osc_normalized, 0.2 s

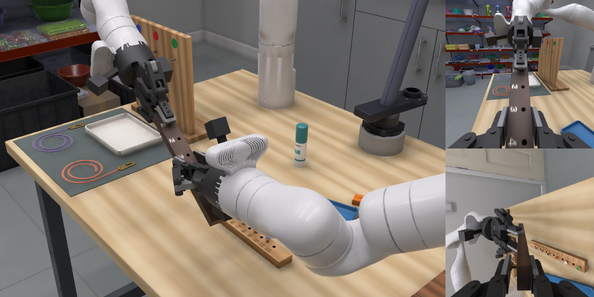R 524 -23 198, 1 88 -48, 0 -48 -88, 23. L 525 80 157, 0 -98 -18, -100 0 0, 29. Camera 867 750 592, -45 -75 -48, -86 52 -1

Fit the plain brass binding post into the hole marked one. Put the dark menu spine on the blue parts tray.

[0.000, 0.000, 0.000, 0.000, 0.000, 0.000, 0.99, 0.000, -0.011, 0.015, 0.181, -0.003, 0.002, 1.00]
